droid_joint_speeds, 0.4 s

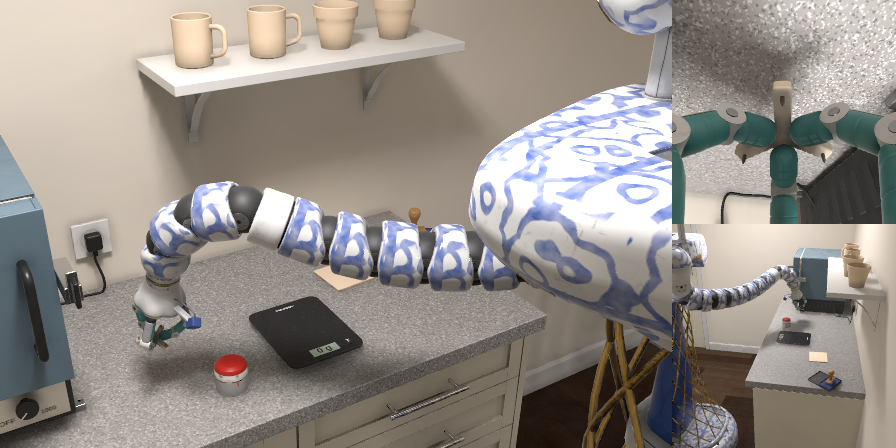R joints -48 27 -5 7 -11 -32 -26, 682 513 102, 27 11 -96, 15 98 16, 11, tips 0 -14 132, 12 6 133, -11 6 133. Torso joints 586. Camera -514 823 933, 77 -45 -45, -51 -86 0

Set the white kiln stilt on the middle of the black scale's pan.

[0.48, -0.16, -0.31, 0.23, -0.33, -0.16, -0.17, 1.00, 0.000, 0.000, 0.000, 0.000, 0.000, 0.000, 0.000, 0.000, 0.000, 0.001]
